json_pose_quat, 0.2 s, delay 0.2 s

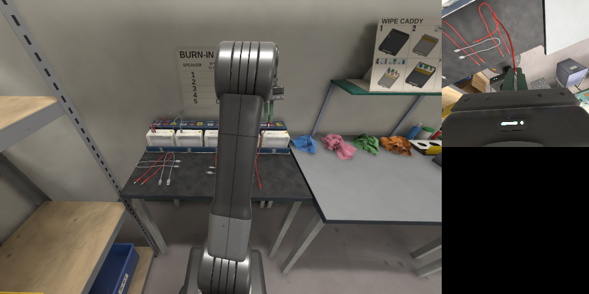R 523 -158 301, -30 -13 -94, -21 -96 20, 6. Base. Head 3 38. Camera -82 4 623, 79 4 -62, 5 -100 0
{"arm": {"position": [0.523, -0.158, 0.301], "rotation": [0.084, 0.978, -0.122, -0.145], "gripper": 0.006}, "base": [0.000, 0.000, 0.000], "head": [0.052, 0.662]}

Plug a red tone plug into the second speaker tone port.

{"arm": {"position": [0.513, -0.175, 0.349], "rotation": [0.123, 0.989, 0.033, -0.072], "gripper": 0.000}}
